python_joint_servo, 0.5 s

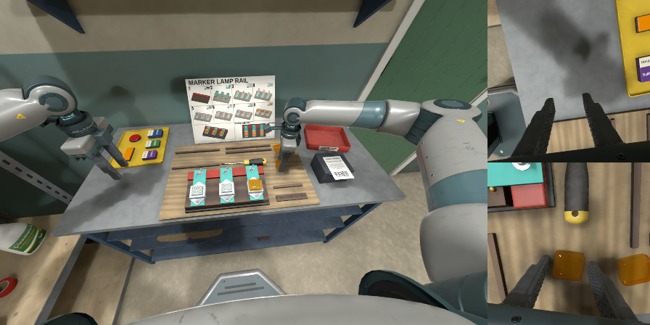R joints 86 43 -97 106 84 -81 -13, 584 -227 29, 0 0 -100, 97 -23 0, 62. L joints 86 64 -79 117 -88 97 -38, 517 368 148, 0 0 -100, 100 -1 0, 45. Torso joints 636. Base. Camera 133 -8 578, 65 -7 -76, -11 -99 0
right.servo_j([1.499, 0.758, -1.694, 1.858, 1.466, -1.418, -0.228])
right.gripper.move(0.062)
left.servo_j([1.503, 1.126, -1.375, 2.044, -1.541, 1.700, -0.659])
left.gripper.move(0.045)
torso.move(0.636)
base.move(0.000, 0.000, 0.000)

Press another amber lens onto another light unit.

right.servo_j([1.498, 0.756, -1.694, 1.857, 1.467, -1.419, -0.228])
right.gripper.move(0.037)
